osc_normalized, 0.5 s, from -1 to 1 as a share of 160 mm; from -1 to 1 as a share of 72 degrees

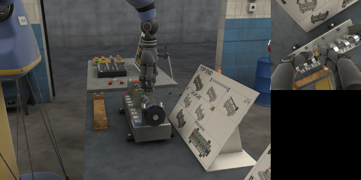R 742 -293 182, 1 0 -100, -51 -86 -1, 18, tips 0 -21 176, 15 19 178, -15 19 178. Base. Camera 561 -1335 513, 10 94 -31, 99 -11 -2

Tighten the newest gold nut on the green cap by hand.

[-0.018, 0.005, -0.006, -0.002, -0.004, 0.641, 0.83, 0.000, 0.021, -0.001, 0.000, -0.030, 0.000, 0.000, -0.025, 0.000, 0.000, 0.000, 0.000]
